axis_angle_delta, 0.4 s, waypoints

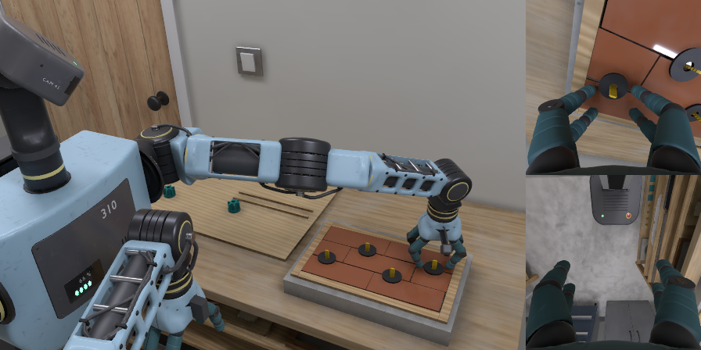R 284 -21 211, 0 0 -100, 0 100 0, 112, tips 19 -66 131, 19 66 131, -19 66 131, -19 -66 131. L 547 511 71, -5 14 -99, -94 -35 0, 47, tips 19 31 131, 19 -31 131, -19 -31 131, -19 31 131. Base. Camera 676 -406 832, -44 73 -52, 88 47 -7

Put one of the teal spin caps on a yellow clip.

right position: 0.0 0.0 0.0
left position: -0.7 0.1 4.1; rotation: -0.05 -0.01 1.00 1.0; gripper: 2.2; thumb: 0.0 -1.3 0.0; index: 0.0 1.2 0.0; middle: 0.0 1.2 0.0; ring: 0.0 -1.2 0.0
base: 0.0 0.0 0.0
